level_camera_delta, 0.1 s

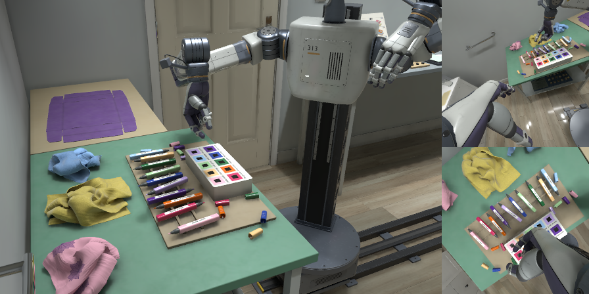R -45 448 998, 43 59 -68, -45 80 40, 15, tips 15 26 125, 15 68 126, 6 44 74, -10 40 66, -21 39 59. L 434 294 1011, 0 98 21, 79 -12 59, 96, tips 15 12 123, 21 -106 124, 4 -106 125, -13 -107 122, -28 -104 102. Base. Camera 1456, 0 45 89, 100 0 0

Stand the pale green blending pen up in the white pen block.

R491508503503517491501t500500500i500501500m500500499r500500499l500500500 L500500500 B500500500
